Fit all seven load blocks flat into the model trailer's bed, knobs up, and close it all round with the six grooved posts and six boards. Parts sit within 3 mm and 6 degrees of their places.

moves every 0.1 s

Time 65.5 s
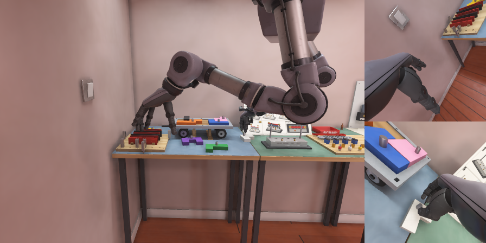C515 R598590562500600500492500600023t515528625i522566625m505566625r489540566l473537560e662506496 L484545414497600491587498451096t515512623i526395624m505394625r484394622l460398603e577519378

R500515501
R500513500
R500510500
hold
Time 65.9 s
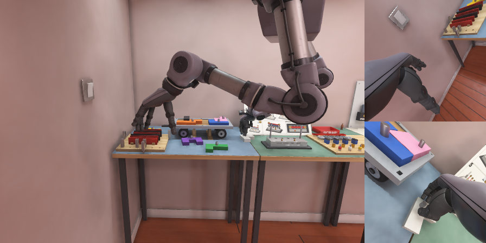C515 R598595562500600500491500600023t515528625i522566625m505566625r489540566l473537560e659508496 L484545414497600491587498451096t515512623i526395624m505394625r484394622l460398603e577519378

R500502500
hold
Rt500505500i500497500m500497500
Rt500507500i500495500m500496500
Rm500496500
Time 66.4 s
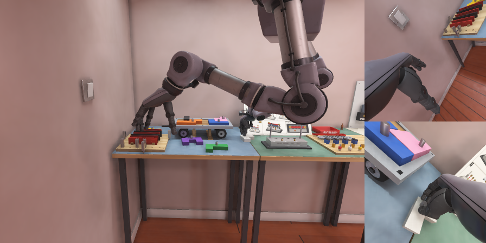C515 R598595562500600500491500600015t515533625i522563625m505563625r489540566l473537560e659508496 L484545414497600491587498451096t515512623i526395624m505394625r484394622l460398603e577519378

Rt500506500i500495500m500496500
Rt500500499i500495500m500496500
Ri500495500m500496500
Ri500499500m500496501
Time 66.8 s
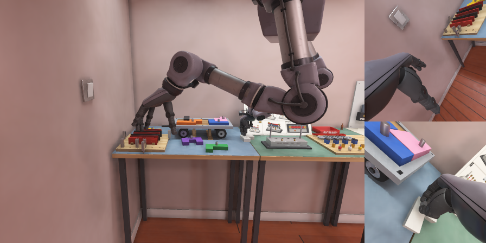C515 R598595562500600500491500600010t515533624i521558626m505558625r489540566l473537560e659508496 L484545414497600491587498451096t515512623i526395624m505394625r484394622l460398603e577519378

Rm500495500
Rt500499501m500495500
Rt501506499i500495499m500497498r500500499l500500499
Rt501513496i499492497m500496497r500500497l500500497
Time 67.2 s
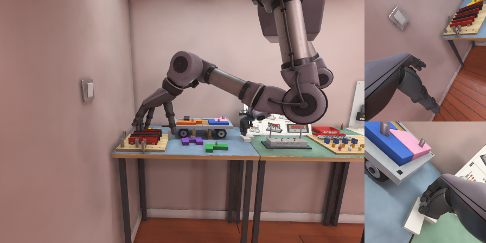C515 R598595562500600500491500600008t515533624i521557625m505555625r489540566l473537559e659508496 L484545414497600491587498451096t515512623i526395624m505394625r484394622l460398603e577519378

Rt501511497i500494498m500498498
Rt501511496i500494498m500497498r500500497l500500497
R500496500t501513495i499493497m500495497r500500497l500500498
R500491500l500500498
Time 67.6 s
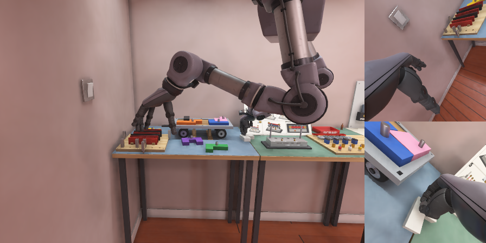C515 R598594562500600500491500600006t515535623i521556625m505555625r489540562l473537556e659508496 L484545414497600491587498451096t515512623i526395624m505394625r484394622l460398603e577519378

R500483500t501513496i499491498m500494498r500500497l500500498
R500475500i499492498l500501498
R500469500t502515495i499490497m500493497r500501497l500501498
R500465501t502518494i499490496m500492496r500501497l500501498
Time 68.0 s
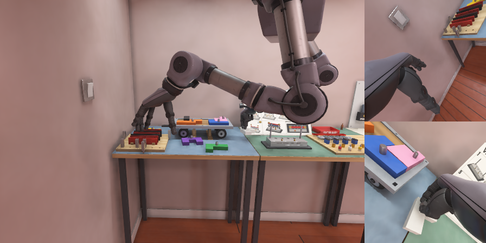C515 R598583562500600500491500600006t515535624i521556626m505555625r488541558l473538553e664504497 L484545414497600491587498451096t515512623i526395624m505394625r484394622l460398603e577519378

R500469501t503520493i499489496l500501498
R500476500r500501498
R500485500l500501499
Ri499488495r500502499l500501499
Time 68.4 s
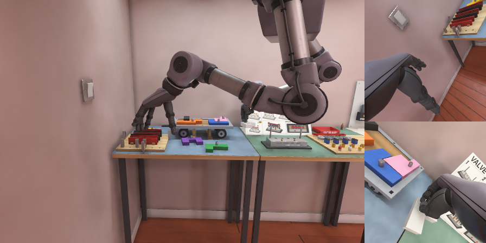C515 R598574562500600500491500600005t515536624i521556626m505555625r488542556l472540551e669500500 L484545414497600491587498451096t515512623i526395624m505394625r484394622l460398603e577519378

hold
hold
R499493500
R498484501
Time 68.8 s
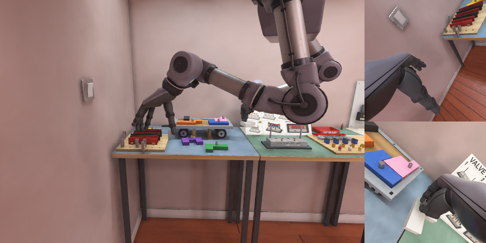C515 R597572562500600500491500600005t515535624i521556625m505555625r488543556l472540551e669499501 L484545414497600491587498451096t515512623i526395624m505394625r484394622l460398603e577519378

R494475503
R488470506500501500500
R476473511500502500500
R465478516500503500500
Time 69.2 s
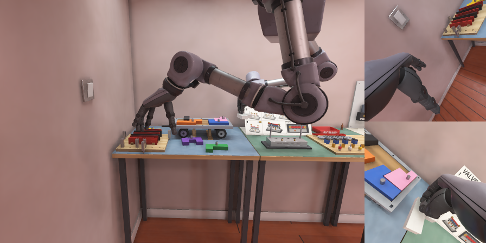C515 R590561566500600500493500600005t515535624i521556625m505555625r488543556l472540551e668500506 L484545415497600491587498451096t515512623i526395624m505394625r484394622l460398603e577519378

R458487520501503500500
R454494522501503500500
R453498522501503499500
R451498523501503500500
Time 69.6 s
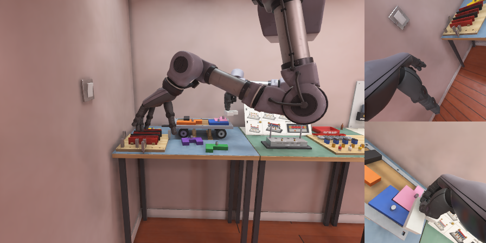C515 R571558575500600501498499600005t515535624i521556625m505555625r488543556l472540551e646514509 L484545414497600491587498451096t515512623i526395624m505394625r484394622l460398603e578519378

R452498523501503500500
R454498522501503500500
R452498522502503500500
R453498522502503500500
